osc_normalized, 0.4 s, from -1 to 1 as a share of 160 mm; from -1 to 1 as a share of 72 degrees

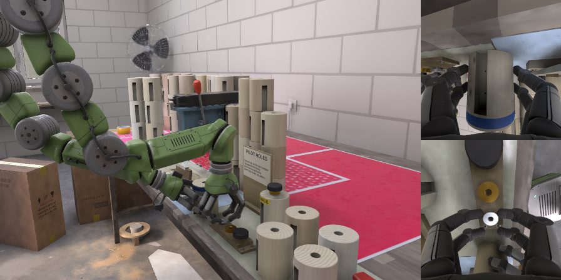R 481 -333 27, 0 0 -100, -94 33 0, 20, tips 18 -18 131, 18 18 131, -18 18 131, -18 -18 131. L 519 -214 43, 72 -47 -51, 55 83 1, 76, tips 19 46 146, 18 -47 147, -18 -46 147, -18 46 147. Base. Camera -152 -965 466, 67 71 -22, 72 -69 -2

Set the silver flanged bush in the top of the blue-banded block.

[-0.002, -0.001, -0.062, 0.000, 0.000, 0.000, 0.85, 0.000, 0.023, 0.000, 0.000, -0.041, 0.000, 0.000, -0.041, 0.000, 0.000, 0.041, 0.000, 0.000, 0.000, 0.000, 0.000, 0.000, 0.000, -0.36, -0.001, 0.050, 0.001, 0.000, -0.049, -0.001, 0.000, -0.046, 0.000, 0.000, 0.046, -0.001, 0.000, 0.000, 0.000]
